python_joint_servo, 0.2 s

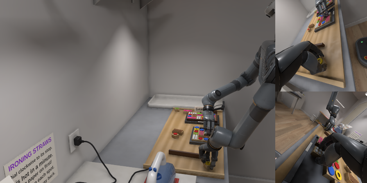R joints 17 46 -53 113 82 -45 -57, 376 -15 42, -1 27 -96, -8 96 27, 35, tips 17 21 124, 26 73 125, 6 73 125, -13 40 66. L joints 26 96 -90 113 13 10 35, 352 338 35, 1 1 -100, -57 82 0, 27, tips 17 -25 123, 26 -70 125, 6 -69 125, -13 -41 62. Torso joints 781. Base. Camera 280 1515 709, 33 -91 -26, -94 -33 -3
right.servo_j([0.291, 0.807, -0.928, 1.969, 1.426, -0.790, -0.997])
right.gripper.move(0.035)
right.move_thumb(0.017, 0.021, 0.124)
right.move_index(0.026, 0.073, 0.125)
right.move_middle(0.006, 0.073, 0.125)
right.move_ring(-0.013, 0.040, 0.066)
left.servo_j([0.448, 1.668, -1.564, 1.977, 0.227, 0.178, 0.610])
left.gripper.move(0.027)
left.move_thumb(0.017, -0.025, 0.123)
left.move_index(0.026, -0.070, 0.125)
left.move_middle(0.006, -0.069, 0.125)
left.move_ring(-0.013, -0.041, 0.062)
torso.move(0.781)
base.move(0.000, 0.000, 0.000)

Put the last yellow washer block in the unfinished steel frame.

right.servo_j([0.227, 0.804, -0.830, 1.915, 1.691, -0.795, -1.249])
right.gripper.move(0.036)
right.move_index(0.026, 0.072, 0.125)
right.move_middle(0.006, 0.072, 0.125)
right.move_ring(-0.013, 0.041, 0.067)
left.servo_j([0.490, 1.707, -1.595, 2.010, 0.198, 0.183, 0.650])
left.gripper.move(0.013)
left.move_thumb(0.018, -0.036, 0.121)
left.move_index(0.026, -0.065, 0.124)
left.move_middle(0.006, -0.064, 0.123)
left.move_ring(-0.013, -0.041, 0.060)
